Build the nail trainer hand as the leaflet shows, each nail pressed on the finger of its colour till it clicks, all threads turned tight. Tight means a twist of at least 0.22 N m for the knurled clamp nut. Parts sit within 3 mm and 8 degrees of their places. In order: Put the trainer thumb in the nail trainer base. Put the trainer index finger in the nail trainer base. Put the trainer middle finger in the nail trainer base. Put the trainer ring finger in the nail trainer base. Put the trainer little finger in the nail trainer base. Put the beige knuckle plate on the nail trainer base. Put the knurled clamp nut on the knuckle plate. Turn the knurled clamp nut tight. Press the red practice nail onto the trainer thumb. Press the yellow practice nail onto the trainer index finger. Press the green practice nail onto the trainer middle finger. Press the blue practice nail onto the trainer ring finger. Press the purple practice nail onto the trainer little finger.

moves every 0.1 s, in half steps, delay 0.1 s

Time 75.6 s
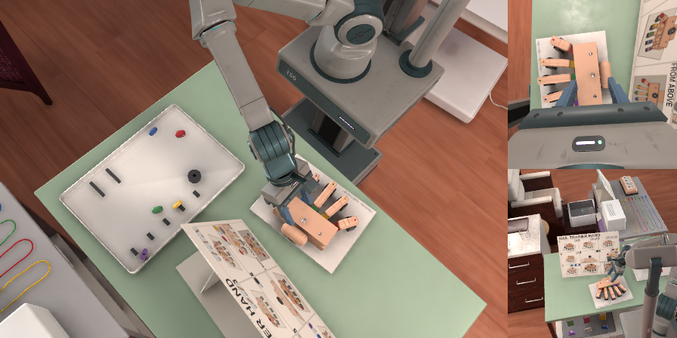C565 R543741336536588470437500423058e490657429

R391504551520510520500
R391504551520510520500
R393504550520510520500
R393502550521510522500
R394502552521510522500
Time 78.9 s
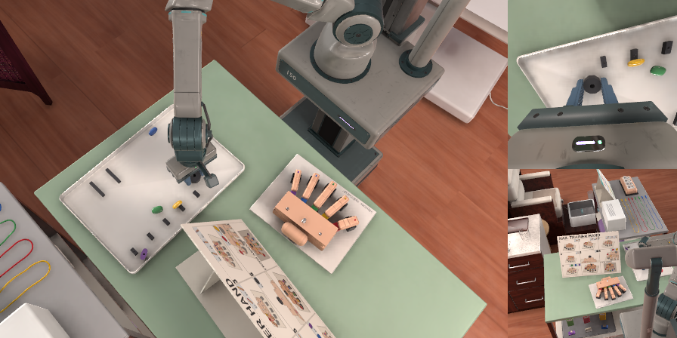C565 R483759362500600501424500435032e490655437

R506456498
R518432491500498500500
R537424482500496500500
R563438468500494500500
R584460459500492500500e519472468
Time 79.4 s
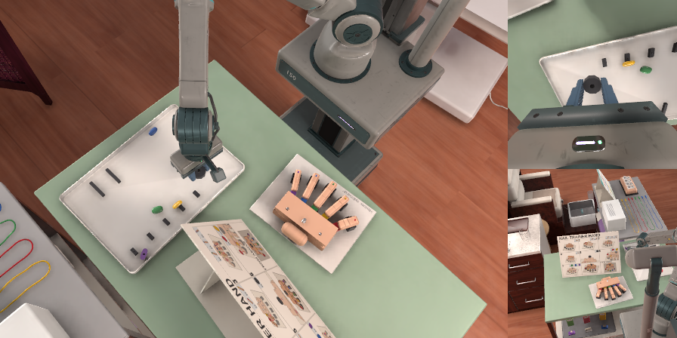C565 R488746360499600501425500434032e493648438

R598482454500492500500e514482455
R600488453500492500500e514486449
R601490452500490500500
R601490452500490500500
R598490451499490498500
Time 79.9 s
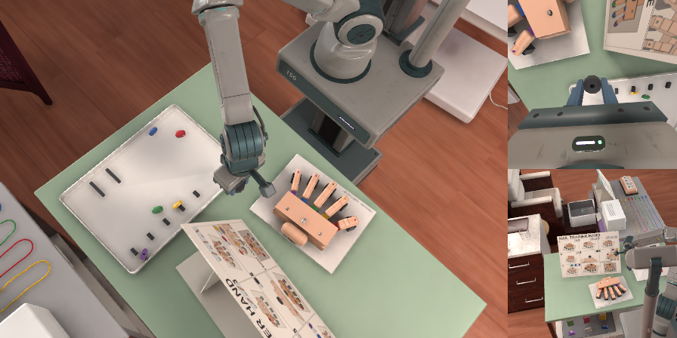C565 R512741348498600501430500428032e498643427

R600490453499492498500
R600490453499492498500
R600490453500492500500
R595494454502492499500
R588498457e525508434
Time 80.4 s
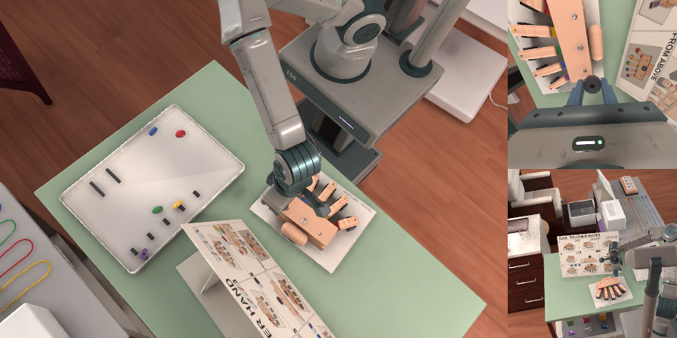C565 R536739337498600501436500424032e505640410

R566508468500498500500e516512448
R543514480
R518514491
R506510498
R500506500
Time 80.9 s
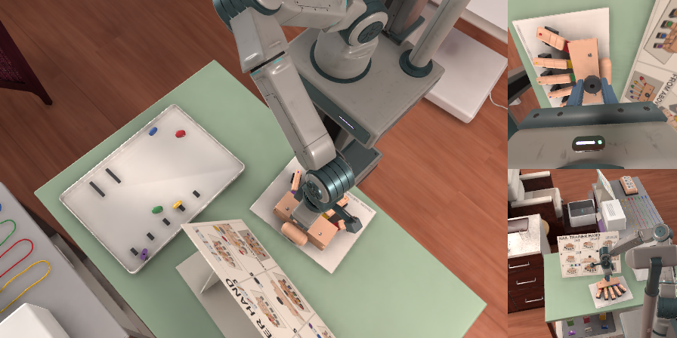C565 R549741331498600501437500423032e509642398

R500504500
R500502500
hold
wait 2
R497502500500498500500
R497502500500496500500
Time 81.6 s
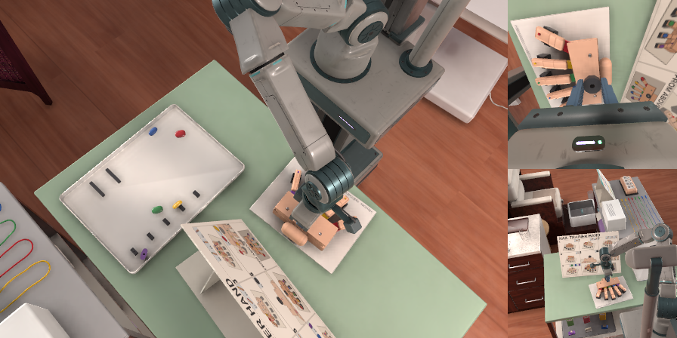C565 R549742331498600501437500423032e509643398

R497506500
R500510500
R500512500
R500512500
R500512500
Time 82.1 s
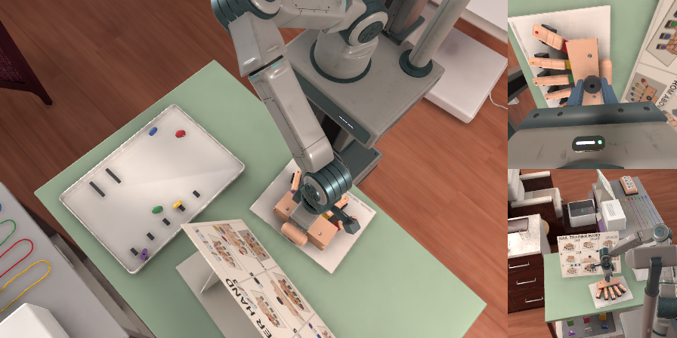C565 R548744331498600501438500421032e509644397

R500516500
R500510500
hold
hold
R499500498500542500500
